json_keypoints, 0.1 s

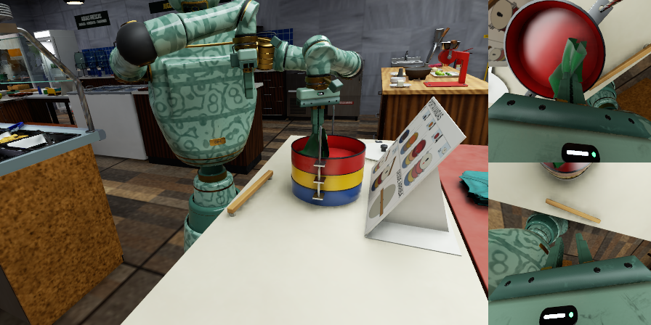R 324 64 321, 1 0 -100, 95 -30 1, 24. L 421 235 208, 0 1 -100, -29 -96 -1, 2. Base. Camera 1097 -246 446, -87 31 -38, 37 93 -7
{"right": {"points": [323.3, 64.2, 441.0, 302.9, 70.8, 320.9, 345.2, 57.5, 321.2]}, "left": {"points": [420.8, 233.7, 327.9, 417.8, 223.8, 207.9, 424.3, 245.3, 208.0]}, "base": [0.0, 0.0, 0.000]}

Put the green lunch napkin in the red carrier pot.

{"right": {"points": [323.3, 64.3, 441.0, 302.8, 70.8, 320.9, 345.2, 57.5, 321.2]}, "left": {"points": [424.9, 245.2, 315.3, 422.3, 236.5, 195.2, 428.1, 255.6, 195.4]}}
